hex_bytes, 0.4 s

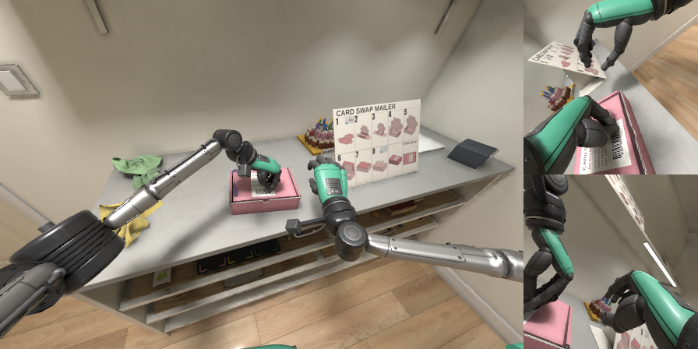R 152 331 385, 0 57 82, -1 -82 57, 23, tips 15 28 125, 22 65 125, 4 65 126, -13 66 121, -27 68 109. L 28 411 402, 3 100 2, -96 4 -29, 0, tips 16 -55 119, 22 -47 124, 6 -48 124, -13 -51 121, -28 -53 109. Base. Head -6 33. Camera 492, 1 66 76, 100 -1 0

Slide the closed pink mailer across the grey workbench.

800800800800800800C258008008008008008008008008008008008008008008007F284F784800800800FFF800800800800800800800800800800800800800800800800800800800800
